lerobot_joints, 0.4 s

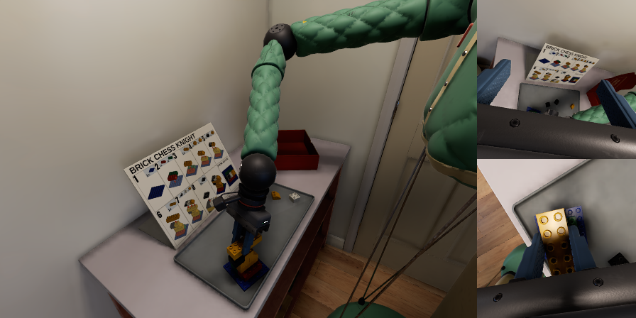R joints 83 -4 -120 103 -119 51 -131, 495 311 941, 9 27 -96, 95 -32 0, 30. L joints 6 65 32 123 -88 84 28, 607 541 1472, 65 -41 -64, -16 -89 42, 110. Torso joints 915. Camera 264 651 1437, 48 -72 -50, -85 -53 -4
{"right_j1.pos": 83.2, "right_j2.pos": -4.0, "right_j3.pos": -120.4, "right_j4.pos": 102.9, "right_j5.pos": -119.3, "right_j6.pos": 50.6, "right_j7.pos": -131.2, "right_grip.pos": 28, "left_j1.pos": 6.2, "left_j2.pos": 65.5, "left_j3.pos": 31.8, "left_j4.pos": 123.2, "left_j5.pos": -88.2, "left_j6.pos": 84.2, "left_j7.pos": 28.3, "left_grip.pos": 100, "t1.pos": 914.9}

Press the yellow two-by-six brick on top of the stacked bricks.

{"right_j1.pos": 82.7, "right_j2.pos": -3.9, "right_j3.pos": -120.7, "right_j4.pos": 102.6, "right_j5.pos": -119.7, "right_j6.pos": 50.4, "right_j7.pos": -131.2, "right_grip.pos": 0, "left_j1.pos": 6.2, "left_j2.pos": 65.5, "left_j3.pos": 31.8, "left_j4.pos": 123.2, "left_j5.pos": -88.2, "left_j6.pos": 84.1, "left_j7.pos": 28.3, "left_grip.pos": 100, "t1.pos": 914.9}
